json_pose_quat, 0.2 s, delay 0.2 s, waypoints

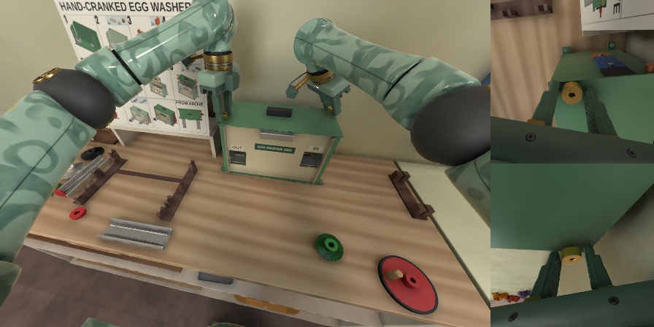R 714 -154 223, 30 -50 -81, 86 52 0, 32. L 618 160 220, -1 0 -100, 95 -31 -1, 34. Base. Head 11 45. Camera 200 16 455, 69 13 -71, 19 -98 0
{"right": {"position": [0.714, -0.154, 0.223], "rotation": [0.268, 0.468, 0.828, -0.152], "gripper": 0.032}, "left": {"position": [0.618, 0.160, 0.220], "rotation": [0.002, -0.811, -0.585, 0.003], "gripper": 0.034}, "base": [0.000, 0.000, 0.000], "head": [0.190, 0.784]}

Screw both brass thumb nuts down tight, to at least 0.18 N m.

{"right": {"position": [0.714, -0.155, 0.224], "rotation": [0.289, 0.337, 0.889, -0.108]}, "left": {"rotation": [0.002, -0.715, -0.699, 0.004]}}
